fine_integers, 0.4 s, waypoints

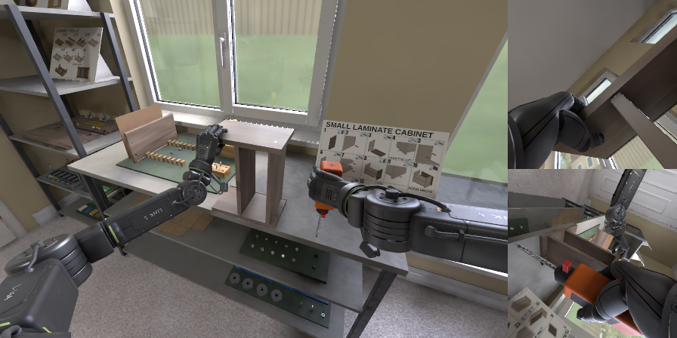R 578 34 990, 94 -2 -34, 0 100 -5, 29, tips 13 16 106, 21 66 109, 4 48 100, -10 47 98, -28 71 93. L 664 353 1033, 100 1 1, 1 0 -100, 14, tips 12 -25 105, 17 -52 106, 3 -51 106, -11 -51 102, -23 -51 92. Base. Head 23 32. Camera 136 35 1294, 78 33 -53, 38 -92 0
57784,3358,99017,-326,19222,-485,2851,1257,1581,10625,2082,6609,10883,446,4775,10020,-989,4710,9792,-2768,7050,9323,66446,35337,103265,-12088,11987,-12022,1382,1246,-2496,10460,1736,-5165,10556,327,-5110,10596,-1066,-5083,10200,-2338,-5103,9220,0,0,0,3939,5585

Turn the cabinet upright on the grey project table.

57777,3384,99057,-328,19256,-485,1359,1064,4073,10239,1953,5042,10780,393,3466,9217,-880,3586,9235,-2818,7066,9256,66466,35344,103167,-12107,11990,-12028,0,2122,-7233,6952,1586,-2119,8841,423,-3505,9674,-980,-4221,9913,-2245,-4638,9114,4,5,1,3936,5587
